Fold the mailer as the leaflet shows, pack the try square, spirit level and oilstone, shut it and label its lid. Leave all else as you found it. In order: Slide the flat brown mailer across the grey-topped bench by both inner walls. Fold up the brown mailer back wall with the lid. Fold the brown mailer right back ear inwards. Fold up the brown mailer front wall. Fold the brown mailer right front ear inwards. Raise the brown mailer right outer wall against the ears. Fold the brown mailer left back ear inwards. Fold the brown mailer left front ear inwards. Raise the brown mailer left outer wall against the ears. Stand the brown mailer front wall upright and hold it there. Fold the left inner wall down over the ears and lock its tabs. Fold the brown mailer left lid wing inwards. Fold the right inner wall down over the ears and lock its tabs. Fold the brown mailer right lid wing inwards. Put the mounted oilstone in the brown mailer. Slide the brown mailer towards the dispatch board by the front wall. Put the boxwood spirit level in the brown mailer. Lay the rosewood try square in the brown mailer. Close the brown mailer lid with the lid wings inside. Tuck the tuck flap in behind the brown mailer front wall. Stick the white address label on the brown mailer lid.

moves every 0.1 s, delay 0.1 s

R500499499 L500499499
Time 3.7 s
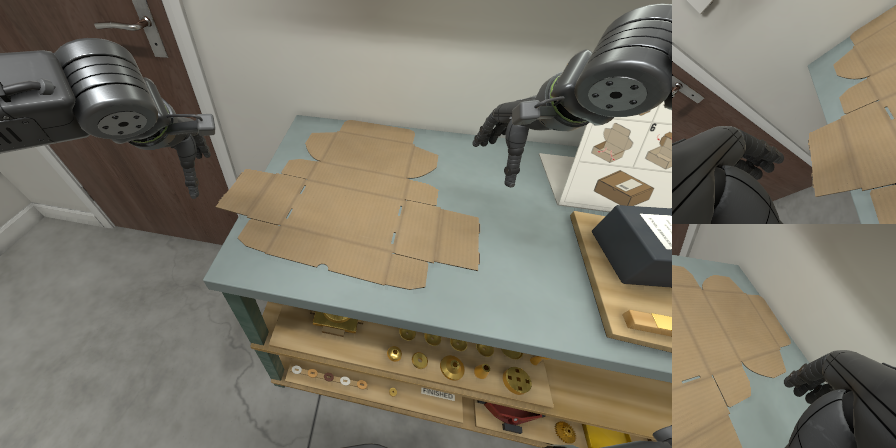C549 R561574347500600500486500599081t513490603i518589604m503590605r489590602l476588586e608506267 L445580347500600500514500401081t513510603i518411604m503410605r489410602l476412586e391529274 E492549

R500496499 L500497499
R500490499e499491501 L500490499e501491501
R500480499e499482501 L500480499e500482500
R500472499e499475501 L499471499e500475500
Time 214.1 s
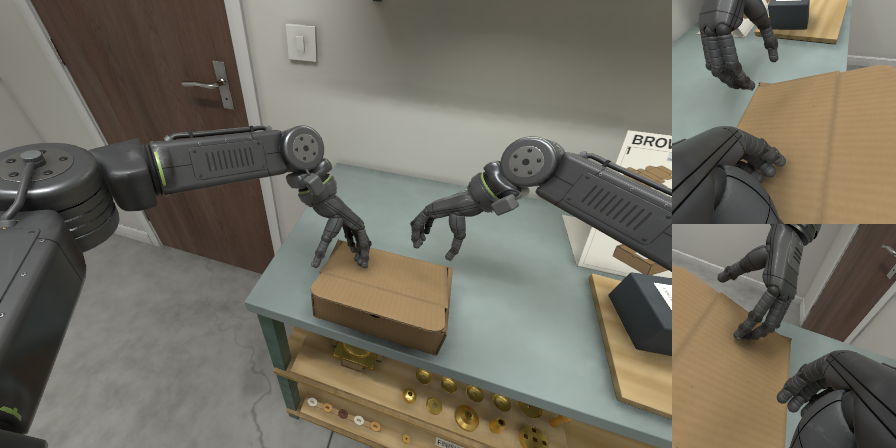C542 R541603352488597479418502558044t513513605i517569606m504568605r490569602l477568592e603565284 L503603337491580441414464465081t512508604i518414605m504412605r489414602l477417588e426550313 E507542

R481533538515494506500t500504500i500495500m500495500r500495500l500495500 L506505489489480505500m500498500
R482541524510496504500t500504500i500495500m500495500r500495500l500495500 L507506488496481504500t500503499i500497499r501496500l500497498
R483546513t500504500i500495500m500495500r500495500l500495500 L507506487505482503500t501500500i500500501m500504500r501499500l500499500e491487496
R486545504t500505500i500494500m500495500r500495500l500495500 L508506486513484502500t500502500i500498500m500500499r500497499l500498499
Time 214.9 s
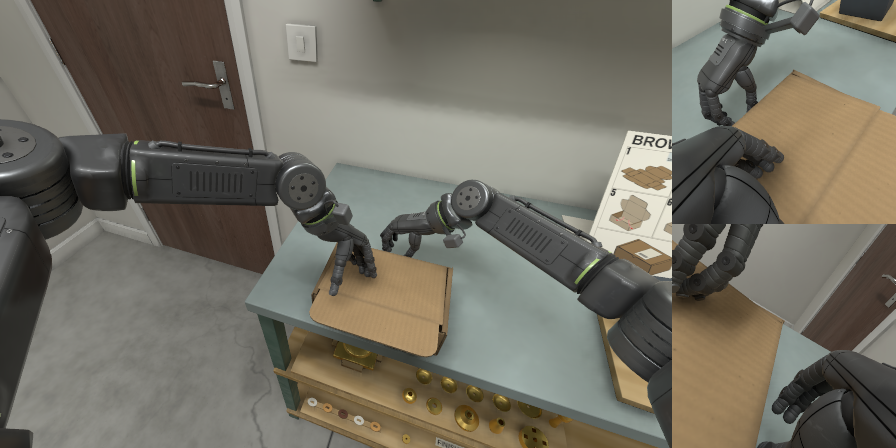C542 R532626363483598492415490552020t513523605i517554606m504556605r490556602l477555592e591579290 L509608330508588454438468428081t512512603i518412605m504410604r490408602l477414586e423539310 E507542

Rt500506500i500494500m500495500r500495500l500495500 L510508486517485502500t500499500i500498499m500500501r499499499
Rt500506500i500494500m500495500r500495500l500495500 L509508486517485502500t500502499i500496498m500498499r499498499l500497498
Rt500506500i500494500m500495500r500495500l500495500 L509508486517485502500r500500499
Rt500506500i500493500m500495500r500495500l500495500 L508505490513489501500r500501500
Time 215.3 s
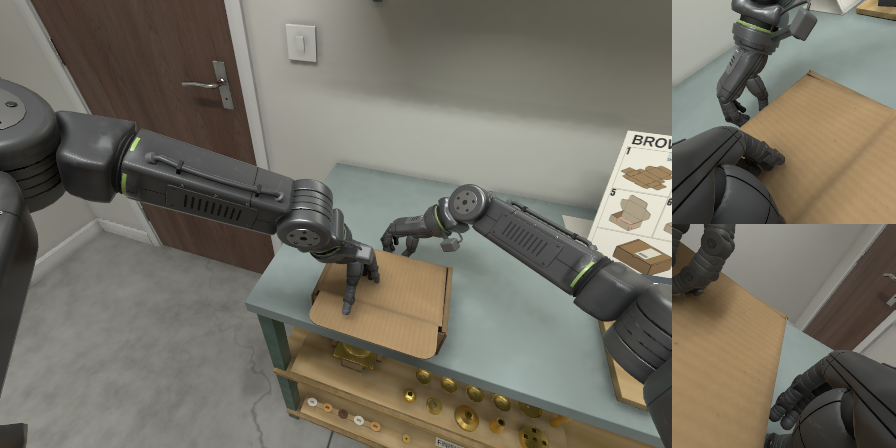C542 R532627363483598492415490552006t513530605i517547606m504549606r490550602l477549592e591579290 L512611327512596475453483414081t512513602i518412605m503407603r489406600l477413586e428532310 E507542

Rt500506500m500494500r500495500l500495500 L505503494l499497498
Rt500506499m500494499r500495500 L502501498503497500500i500496498l499497498
Rt501510497i500493498m500497499r500495500
Rt502523489i499487494m500495497 L500500499500500500500t500499500l499497498
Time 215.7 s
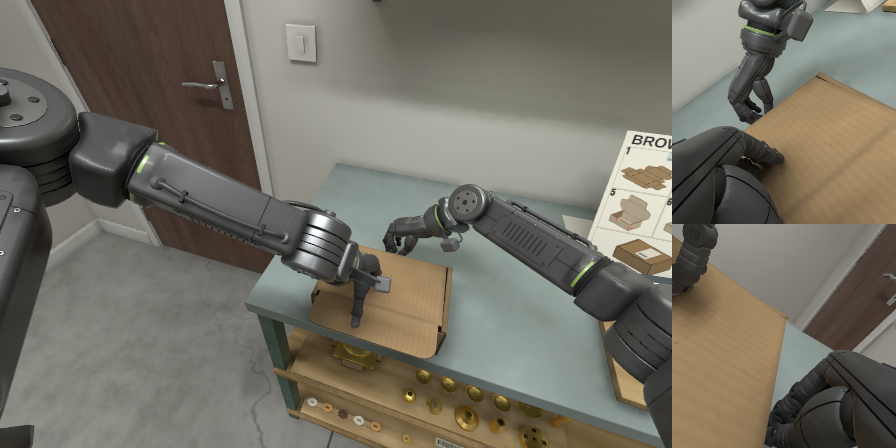C542 R532627363483598492415490552000t513535605i517543606m504543605r490544602l477544592e591579290 L513612326513598482458489410081t513514601i517412604m504407603r489407600l477412586e430532311 E507542

Rt502520491i499488495 Lm499500501l499497498
R500499498t502509497i500493498m500499500 L499500499500500500500t501499501i500497499m499502502r500501501l499498499
R498499493t502501499i501496499m500501500e504497498 L499503498506500498500
R496499487t501501499i500496499 L498506497512500495500i500498499m500503501l500499499
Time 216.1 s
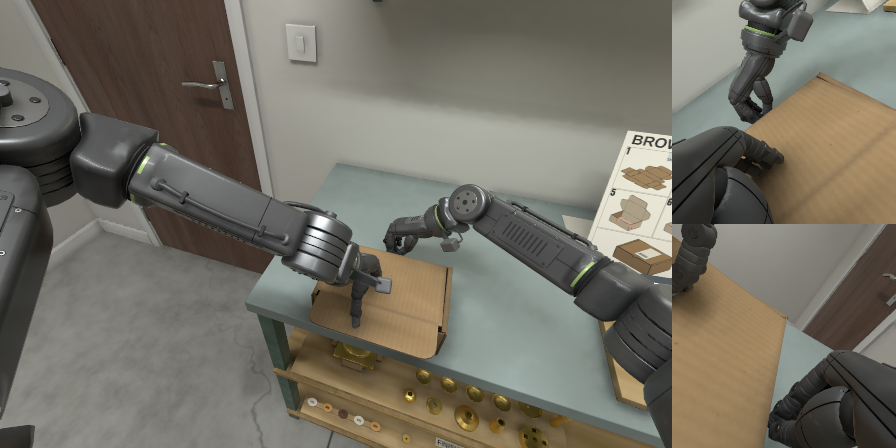C542 R532627363483598492415490552000t512538604i518544606m503543605r490542602l477544592e591579289 L513612326513598484458491410081t513513602i517410604m503407604r489408601l476411585e429533311 E507542

R495499487 L498509496517500492500t499500500
Ri500497499m500499500 L498510495519500490500
L498510495520501490500e490534503
L498509495520500490500t499498501m500499500e491533503
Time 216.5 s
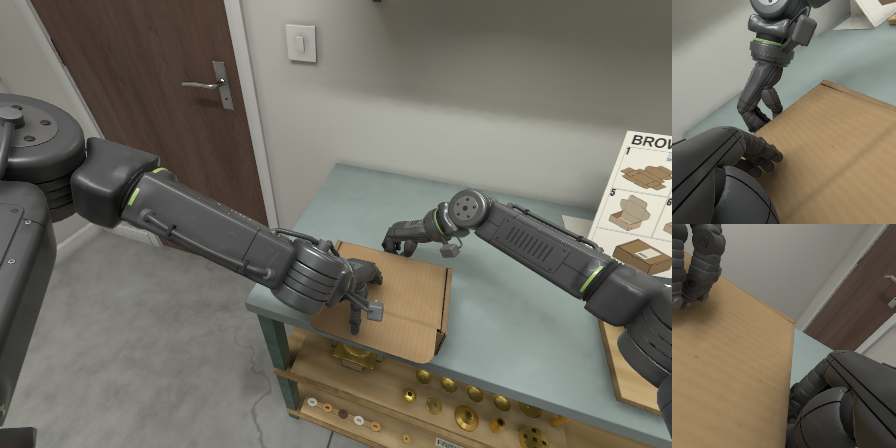C542 R531627360483598492415490552000t512536604i518543606m503543605r490542602l477544592e593578288 L513615325523597504458513410081t513514602i518409603m503410605r489408601l477411584e426542312 E507542

L498509495520500490500
L498510495520500490500
L499512495521501489500t499496501
L499512496522502488500e486554494
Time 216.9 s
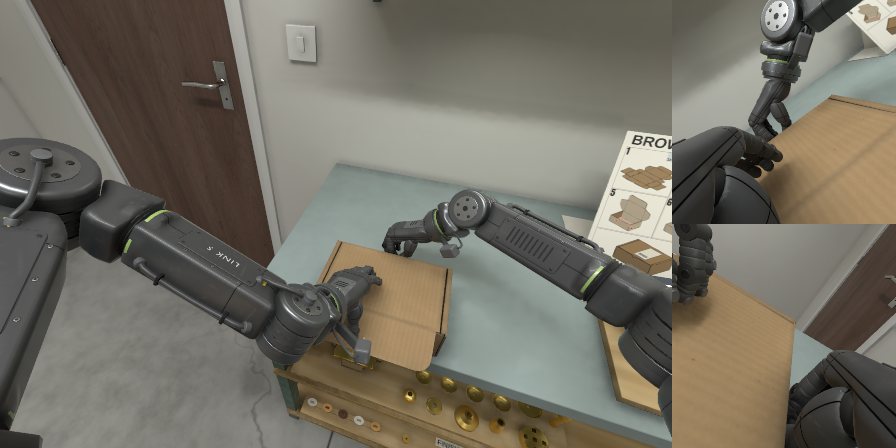C542 R531627360483598492415490552000t512536604i518542606m503543605r490542602l477544592e593578288 L513618324533591525460538416081t513513602i518409603m503409605r489408601l477411584e424554313 E507542

L499512497522503487500e482560488
L498512497522502487500t500501499i500498499m500498499r500498499l500498499e479564482
L498512498520502488500t500503498m500497498e482557480
L498512500519502489500t500503498i500498499r500498499l500498499e485549479
